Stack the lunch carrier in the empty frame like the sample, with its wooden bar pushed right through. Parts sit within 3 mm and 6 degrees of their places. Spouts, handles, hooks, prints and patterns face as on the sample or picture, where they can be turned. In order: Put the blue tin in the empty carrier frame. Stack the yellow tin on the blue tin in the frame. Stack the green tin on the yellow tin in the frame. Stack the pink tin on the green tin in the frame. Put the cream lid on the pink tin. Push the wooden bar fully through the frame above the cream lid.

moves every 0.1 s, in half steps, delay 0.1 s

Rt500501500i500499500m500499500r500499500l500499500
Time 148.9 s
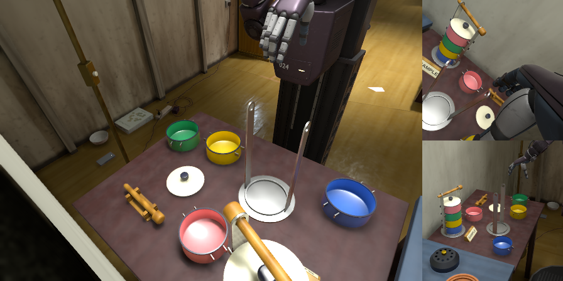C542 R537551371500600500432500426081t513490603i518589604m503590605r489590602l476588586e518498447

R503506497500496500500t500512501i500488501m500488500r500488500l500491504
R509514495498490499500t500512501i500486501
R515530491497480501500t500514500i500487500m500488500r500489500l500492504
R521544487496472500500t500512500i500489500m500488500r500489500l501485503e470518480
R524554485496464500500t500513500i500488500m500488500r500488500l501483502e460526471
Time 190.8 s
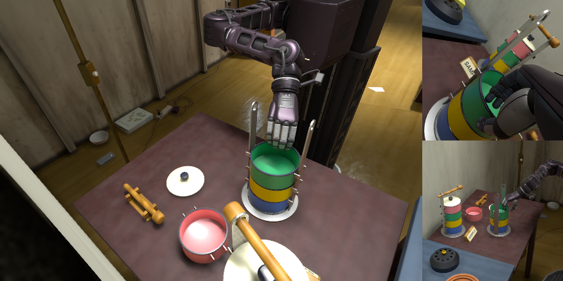C542 R538600361494598484482483403022t513522604i518557605m503557605r490557602l477559592e501559444

R534456546e501440513
R531442538e504432515
R521436522e510436511
R509444509e510444513
R504462502e510452511
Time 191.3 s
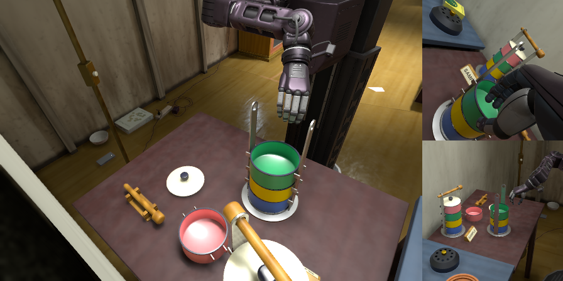C542 R544587369494598483482483403022t513522604i518557605m503557605r490557602l477559592e503544447

R500482500
hold
hold
R502500501
hold
B502499508
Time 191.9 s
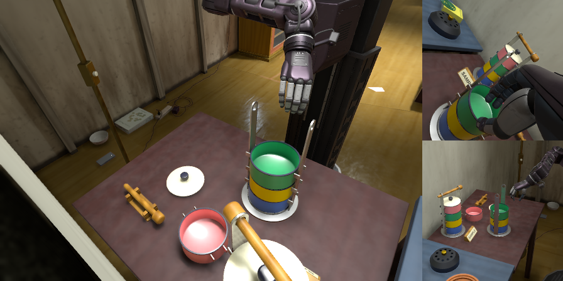C542 R544583369494598484482483403022t513522604i518557605m503557605r490557602l477559592e503541448

B505496523
B508493540
B511491553
B513489563
B514488568
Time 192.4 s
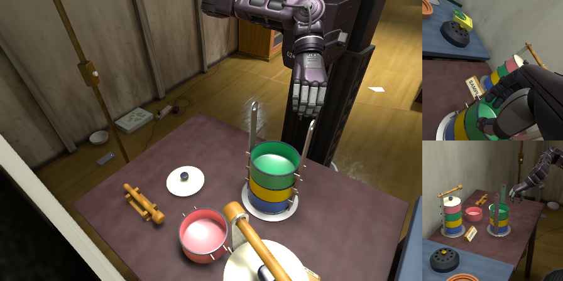C542 R553583363496598483494483402022t513522604i518557605m503557605r490557602l477559592e503541434

B514489567
B512490560
B510492549
B507494534
B503497517
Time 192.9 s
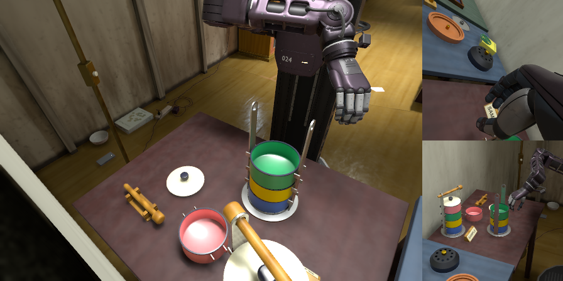C542 R570583357500599483516483403022t513522604i518557605m503557605r490557602l477559592e505541416

hold
hold
hold
hold
hold
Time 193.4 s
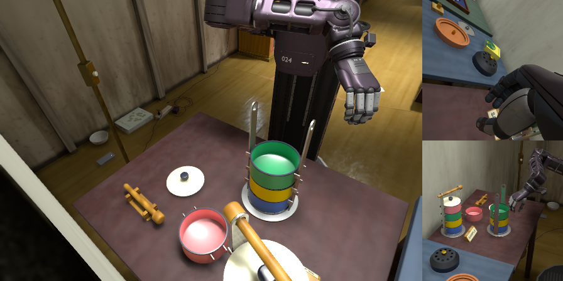C542 R572583357500598483518483403022t513522604i518557605m503557605r490557602l477559592e505541416

hold
R488502508500498500500
R469506515500496500500
R443512525499492497500
R425516532499490497500
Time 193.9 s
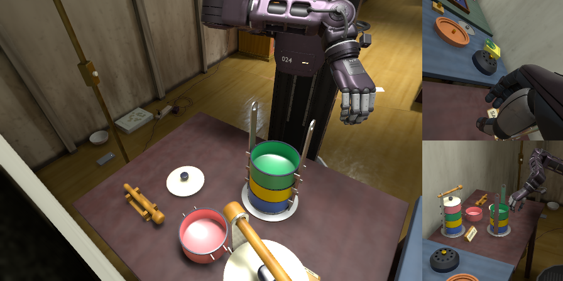C542 R567584358501598483519483403022t513522604i518557605m503557605r490557602l477559592e498543419

R409518538499488497500
R403520542499488497500e407526577
R400520543498486495500e410524589
R400520543500486496500e419526595
R400520543499486497500
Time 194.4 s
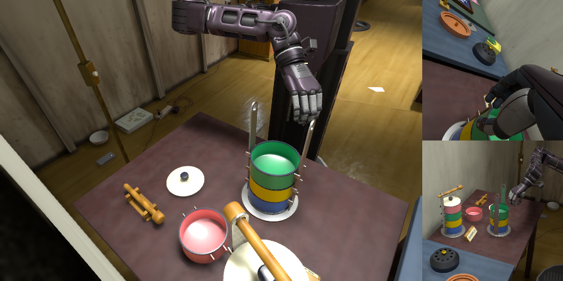C542 R546588367506598481528480406022t513522604i518557605m503557605r490557602l477559592e480548433

R399524541499488497500
R400528528499490497500
R399534510499494497500
R408542481500498500500
R419550455502504501500
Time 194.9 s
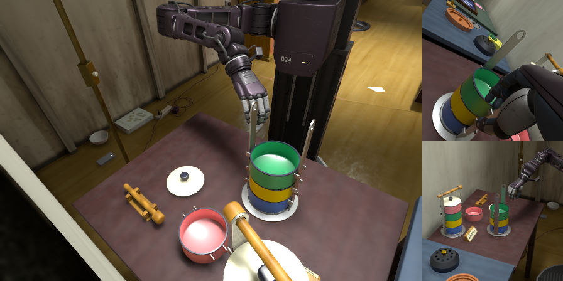C542 R518596374511598481536478409022t513522604i518557605m503557605r490557602l477559592e465559458

R436552432501510503500e506526472
R448554420501516503500e517520453
R457554413500516504500
R458552412500516504500
R458548412500518504500
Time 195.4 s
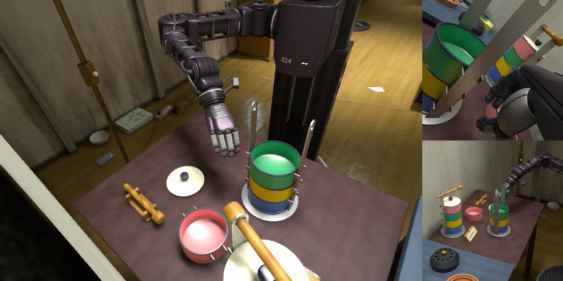C542 R503610356508598481527480406022t513522604i518557605m503557605r490557602l477559592e469565446

R460550412501518503500
R464548418499516502500
R469542427498514504500e544528441
R479530445498510504500e537518455
R488518462499508502500
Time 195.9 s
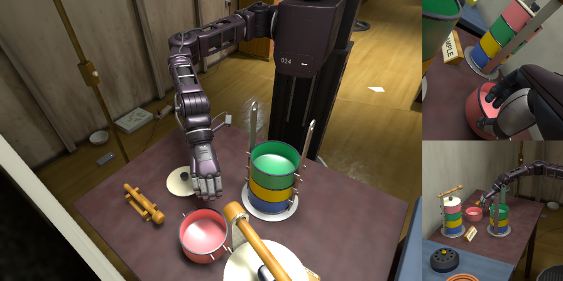C542 R493621337504598481515481403022t513522604i518557605m503557605r490557602l477559592e478573431

R496510481499504502500
hold
R503498499
hold
hold
hold
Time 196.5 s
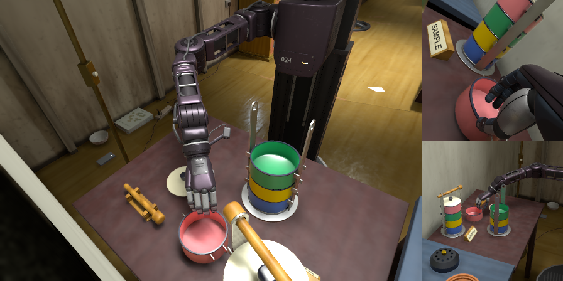C542 R491623333503598481513481403022t513522604i518557605m503557605r490557602l477559592e480574429

hold
R504498500
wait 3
R502508501
R501520503
R501534503
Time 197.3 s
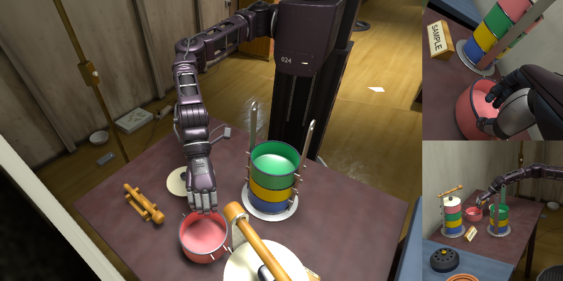C542 R492624333503598481513481403022t513522604i518557605m503557605r490557602l477559592e481575429

R502542501
R502538501
R502528501t499505500i500496500m500496500r500495500l500495500
R502516501
R502508501t500505500i500496500m500496500r500494500l500495500
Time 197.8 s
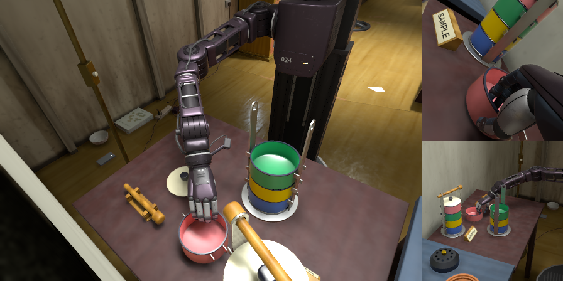C542 R491633333503598481513481403018t513524604i518555605m503555605r490554602l477556592e482580429

Rt500504500i500496500m500496500r500494500l500495500
R502500501t500504500i500496500m500496500r500494500l500495500
Rt500504500i500496500m500495500r500494500l500495500
Rt500504500i500496500m500495500r500494500l500495500
Rm500495500l500495500
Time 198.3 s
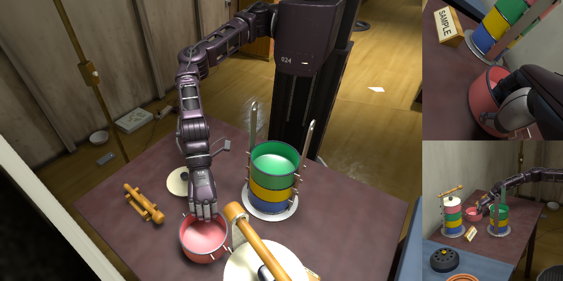C542 R491634333503598481513481403006t513530605i518549605m503548605r490545603l477548592e482581429

Rt500499500i500501500m500495500
Rt500507498i500496499m500499500l500497500
Rt502519492i499489496m501497498
Rt504529485i499484493m501495496l500498499
R503498503500498500500t502522490i499486495m501497498l501498499
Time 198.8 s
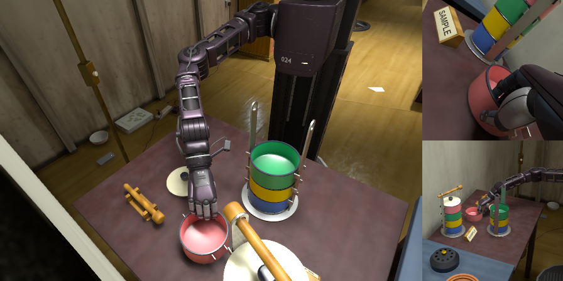C542 R491634333503598481513481403000t513534604i518548606m504543604r490542603l477544592e482581429

R500498509500494500500i499485494r500499500l501497499
R495498517500486500500t500520491
R491498525500480500500
R486498531500474500500
R485500535500468500500
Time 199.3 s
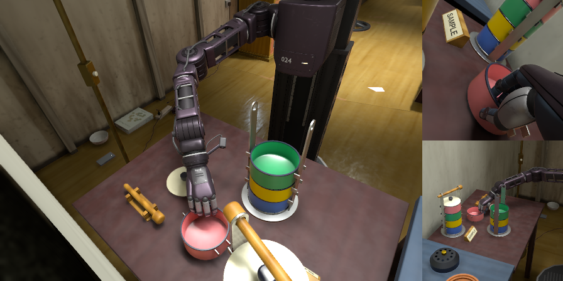C542 R490634337505598481523481405000t515534604i521547606m504542604r490542603l478544592e479583432

R485500535500466500500
R488500532500470500500
R491498525499476502500
R495498517500482500500
R495498511500490500500t499511496i498493497m500499500l500498499
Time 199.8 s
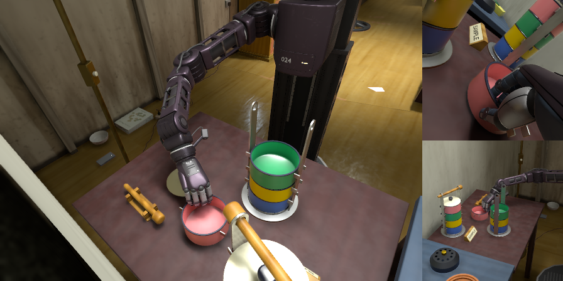C542 R487634344509598483546481413000t515533604i521547606m504542604r490542603l478544592e478587436

Rt500501500i500500501m500501500l501500500
Rt500498500i500502500m500502500r500502500l500502500
Rt500496500i501504500m500504500r500505500l501501499
Rt499492500i501509500m500509501r500511500l499514500
Rt498492500i498507499m500509501r500508500l498512500
